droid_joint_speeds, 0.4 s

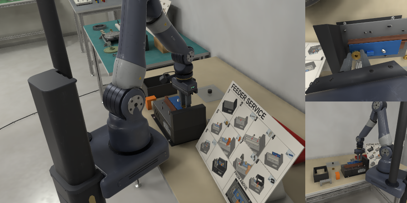R joints -2 23 119 0 38 -166, 358 13 975, 0 0 -100, 21 98 0, 27. Torso joints 582. Base. Camera -449 -792 1629, 54 69 -48, 75 -66 -10

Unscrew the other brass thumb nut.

[0.01, 0.00, -0.01, 0.01, 0.01, -0.03, 0.62, 0.000, 0.000, 0.000, 0.000]
